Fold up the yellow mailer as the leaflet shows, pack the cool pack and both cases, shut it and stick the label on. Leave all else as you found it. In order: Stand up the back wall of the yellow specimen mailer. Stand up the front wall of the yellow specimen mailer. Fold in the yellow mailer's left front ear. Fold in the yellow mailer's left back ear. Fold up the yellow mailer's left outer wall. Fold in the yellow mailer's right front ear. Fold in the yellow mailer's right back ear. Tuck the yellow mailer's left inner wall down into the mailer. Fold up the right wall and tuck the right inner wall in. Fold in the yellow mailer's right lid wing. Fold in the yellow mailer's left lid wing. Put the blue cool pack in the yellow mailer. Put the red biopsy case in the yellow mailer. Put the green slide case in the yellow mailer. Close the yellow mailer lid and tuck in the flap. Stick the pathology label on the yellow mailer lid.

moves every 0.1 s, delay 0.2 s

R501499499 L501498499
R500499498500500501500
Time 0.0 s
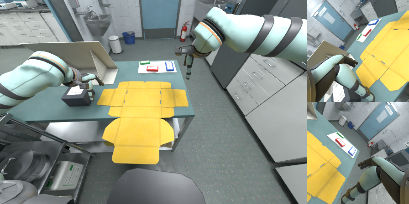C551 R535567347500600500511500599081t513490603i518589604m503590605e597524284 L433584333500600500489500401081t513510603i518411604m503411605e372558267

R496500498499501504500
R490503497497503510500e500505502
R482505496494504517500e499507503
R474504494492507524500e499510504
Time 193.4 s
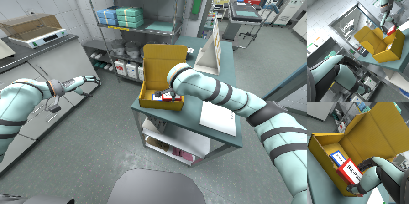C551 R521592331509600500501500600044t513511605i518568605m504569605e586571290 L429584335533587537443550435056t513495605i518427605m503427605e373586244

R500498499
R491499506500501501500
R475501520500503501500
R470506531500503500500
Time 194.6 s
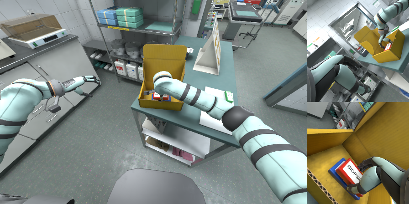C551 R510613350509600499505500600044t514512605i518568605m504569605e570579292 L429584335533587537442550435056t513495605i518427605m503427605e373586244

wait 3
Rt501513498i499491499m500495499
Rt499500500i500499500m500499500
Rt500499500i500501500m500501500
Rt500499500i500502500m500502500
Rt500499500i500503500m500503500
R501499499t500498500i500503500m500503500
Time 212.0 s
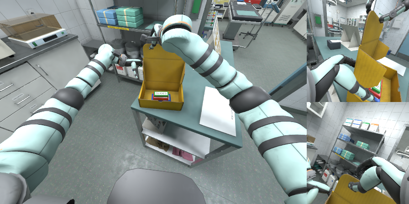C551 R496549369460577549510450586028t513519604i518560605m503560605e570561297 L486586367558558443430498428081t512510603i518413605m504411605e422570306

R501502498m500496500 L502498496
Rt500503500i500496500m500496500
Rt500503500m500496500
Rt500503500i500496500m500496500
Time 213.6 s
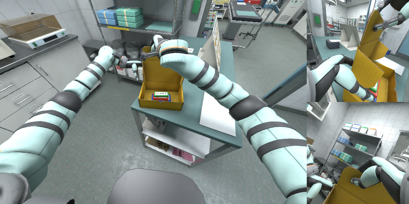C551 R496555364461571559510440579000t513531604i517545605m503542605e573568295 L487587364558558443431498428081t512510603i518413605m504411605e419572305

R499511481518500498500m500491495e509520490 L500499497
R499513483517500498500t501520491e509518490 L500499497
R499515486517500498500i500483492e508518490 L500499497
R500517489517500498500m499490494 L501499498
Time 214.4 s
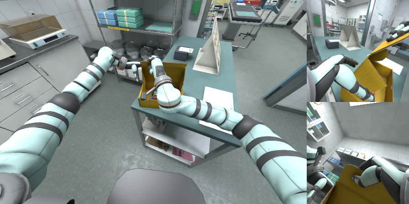C551 R494562351465535587505408539000t516537602i518546605m508544606e579585287 L487587363558558443431498428081t512510603i518413605m504411605e417574305

R500518499516500498500e501507494 L500499498
R501513499511500498500 Li500499500m500504501
Lm500506501
Rt499518491m503490494 Lm500508501
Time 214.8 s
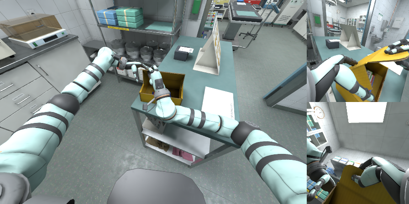C551 R493569349465514593502401516000t516537602i518546606m501543605e580591283 L486587362558558443431498428081t512510603i518411604m503405604e417574304

Lm500509502
Lm500510502
Lm500510502
Rt498518491 Lm500511502
Lm500512502
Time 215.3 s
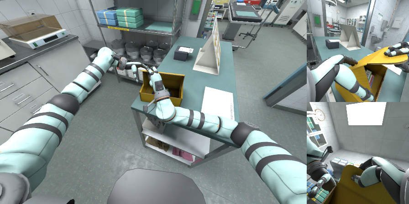C551 R493570349465513593502401514000t516537602i518546606m503543605e580591283 L486587362558558443431499428081t512510603i518410604m503407604e416574304

hold
Lm501513502
Lm501514502
Rt497518491
Lm500515502
hold
Lm500516502
hold
hold
Rt496518491 Lm500517502
hold
hold
Lm499518502
hold
hold
Lm499518502
Rt495518491i498480490
Lm500519502
hold
hold
hold
Lm499519502
Lm499520502
Rt494518490
hold
Lm500520501
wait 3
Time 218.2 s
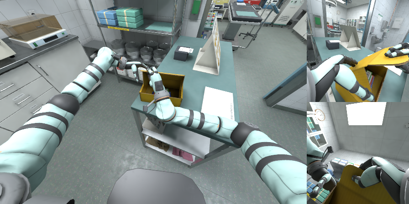C551 R493570348465513593502401514000t515536602i518546605m503543605e580591282 L486586362559558443431499428081t512510603i518410604m504410605e417574304

hold
Lm500521500
Rt493518491
hold
hold
hold
hold
hold
hold
Lm499520500
hold
hold
Lm499519501
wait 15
Lm499519502
hold
hold
hold
hold
hold
Lm499519501
hold
L501502501499500502500
L501501513499497507500
L501502526499494512500
L504509533499491517500m498510500
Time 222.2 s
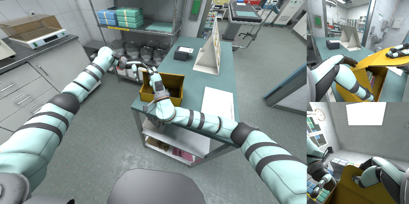C551 R493570349465513593502401514000t515536602i518546605m503543605e580591283 L487586364558559444432499427081t512510603i518410604m504414606e417574305

L507516531499489520500m499500500
R502499499501500500500 L506522517500489519500m500486499
L504525504501490517500m501484499
R500498498 L502522496501492513500m501487498
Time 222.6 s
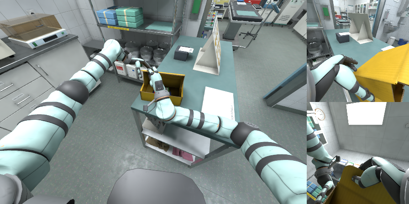C551 R494570349465513593502401514000t514536602i518546605m503543605e579591282 L488592376550571450445482419079t513510603i518410604m502426607e429564309

L501515493501495508500m501493499
L500507494500498504500m500497499
Lm500499500
hold
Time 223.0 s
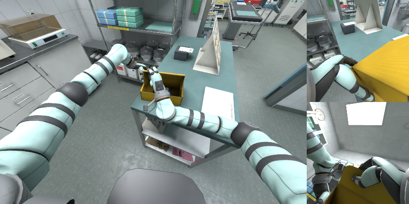C551 R494570349465513593502401514000t514535602i518546605m503542605e580591282 L489601376542579455456474414081t513510603i518410604m503411605e427565309

hold
Li500501500
hold
hold
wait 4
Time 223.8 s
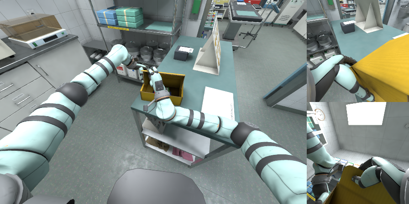C551 R494570349465513593502401514000t514535602i518546605m503542605e580591282 L488602376542579455457474414081t512510603i518411604m503410605e427566309

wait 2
Li499501500
Li499502500
Li499504501
Li500505501
Li500506502
Li500507502
Li500508502
Li500509502
Li500509502
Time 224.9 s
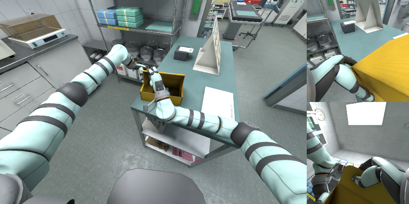C551 R494570349465513593502401514000t514535602i518546605m503542605e580591282 L488602376542579455457474414081t512510603i517413604m503410605e427566309

Li501509502
Li501510502
Li501510502
Li500510502
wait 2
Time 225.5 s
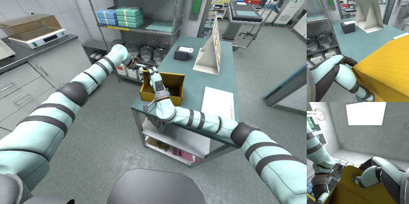C551 R494570349465513593502401514000t514536602i518546605m503543605e580591282 L488602376542579455457474414081t512510603i517416605m503410605e427566309

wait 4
Li501509502
hold
hold
R501498500 L501498496500499500500
R501497501500501500500 L500498494
R502496502 L499498492500499500500
R502496503501501500500 L499499491
R502496505 L499499491500500500500
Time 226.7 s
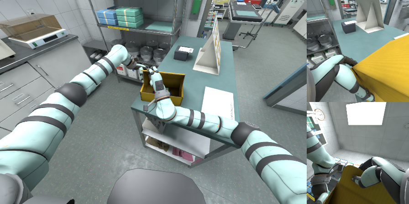C551 R494570349465513593502401514000t514536602i518546605m503543605e580591282 L488602375542579456458474413081t513510603i518416606m503410605e426566309

R502497506 L499499490500500500500
R502498507500502499500 L499499490500500500500
R502498508 L499499490i500515503
R502499509 L499499489499500500500
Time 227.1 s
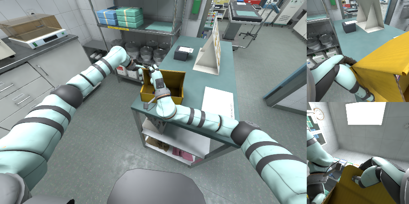C551 R494568350466512593502401514000t514536602i518546605m503543605e580590283 L487602373543579457460474412081t513510603i518411604m503410605e422567308

R502501510500501500500 L499499489m500503501e491499498
R502502510 L499499490500500500500
R502503511 L499499490m501505501
R502502511500501500500m502486492 L499499489499500500500i501517504m501505501
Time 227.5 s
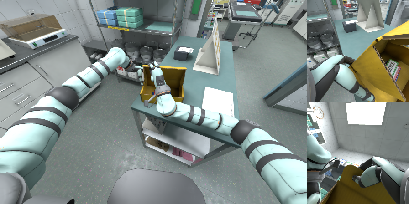C551 R495566353467512594502401513000t514537602i518547606m503545606e579589284 L487601370544579458461474412081t512510603i517408603m503407604e418567307

R501502509t496519490i499482491m502485492e496495503 L500497490499501498500
R500501505499501500500 L501490494500506492500
R500501502i499485493 L502482498500512486500m500499499
L503478499500515483500
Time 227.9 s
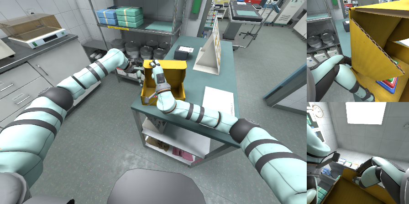C551 R496567357468511594503401513000t511534603i517544605m502546606e578588284 L486601367545579458462474411081t512510603i517415605m504412606e414567305

L503475498501516481500m500498500
L503475497501516480500
Rt499522488 L503477496501516481500i502509502
L503484496500510488500
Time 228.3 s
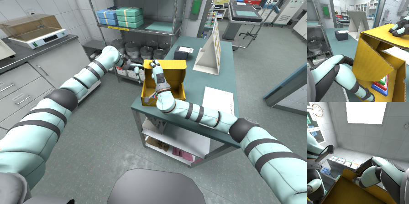C551 R496567358469512594503401513000t511534603i518544605m503546607e578588285 L487593367553568449441486421081t513510603i517417606m504411605e418570306

L502493496500504495500
hold
hold
hold
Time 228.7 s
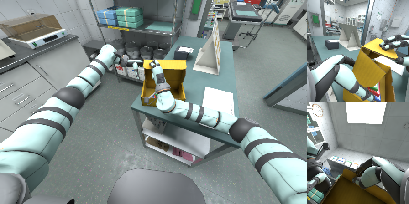C551 R496567357469512594503401513000t511534603i518543605m503546606e578588284 L487587367556558441429498430081t513510603i517416606m504410606e423569307

hold
Li503510502
hold
Rt500523488
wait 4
Rt501523488i499487493
hold
Rt502523488i500488495 Li503509502
Ri502491497
Ri501489496
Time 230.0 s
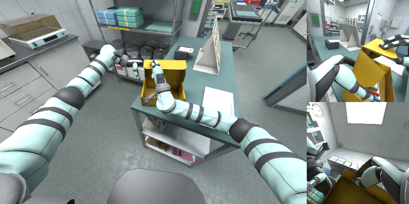C551 R496567357469512594503401513000t511534603i514543604m503545606e578588285 L487587367557558441429498430081t513510603i517416606m504410606e423569307

Ri498486493
Ri500487494
L502498497i503509501
Ri497485493 Li503508501
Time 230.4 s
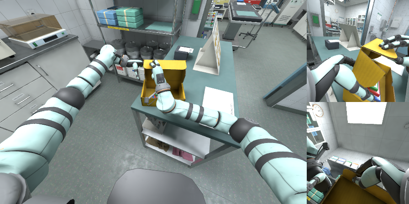C551 R496567357469512594503401513000t511534603i518543605m503546606e578588285 L487587367557558441429498430081t513510603i518416606m504410606e423569307

Ri495484491
Rt502524487
Ri498486493 Li502508502
Ri499488494 Li502509502
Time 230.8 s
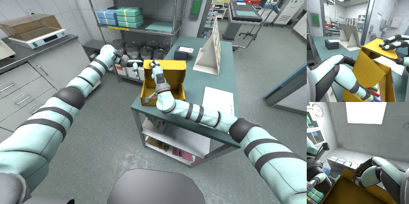C551 R496567357469512594503401513000t512534603i518543605m503545606e578588285 L487587367557558441429498430081t513510603i518417605m504410606e423569307

Ri500489495 Li501510502
Ri502491496
hold
hold
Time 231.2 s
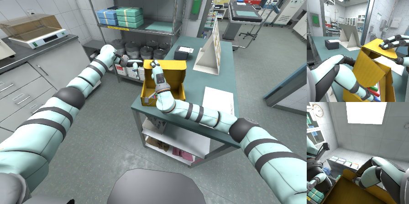C551 R496567357469512594502401513000t511534603i514544604m503545606e578588285 L487587367557558441429498430081t513510603i518416606m504410606e423569307

Ri500487494m501485491
hold
Rt503523488i499486493m501485492
Ri498485493m499488494
hold
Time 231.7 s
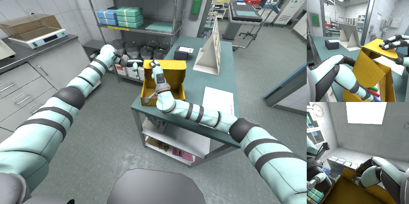C551 R496567357469512594502401513000t512534603i518544605m505546606e578588285 L487587367557558441429498430081t513510603i518417606m504410606e423569307

Ri500488494m501486492 Li501509501
Ri499487494m500487493
hold
Rt504523488i501489496m503482490
hold
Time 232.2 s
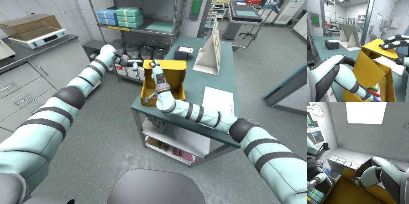C551 R496567357469512594502401513000t511534603i515544605m501546606e578588285 L487587367557558441429498430081t513510603i518417606m504410606e423569307

hold
Ri501487494m501485492
Li501509502
hold
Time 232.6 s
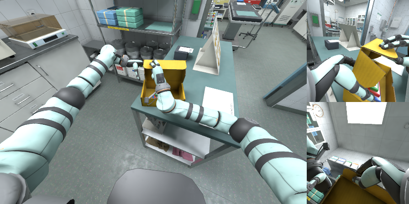C551 R496567357469512594502401513000t512534603i516545605m504546606e578588285 L487587367557558441429498430081t513510603i518417605m504410606e423569307

Ri498485492
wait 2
Rt504524487i499487494 Li500509501
hold
Ri501488495
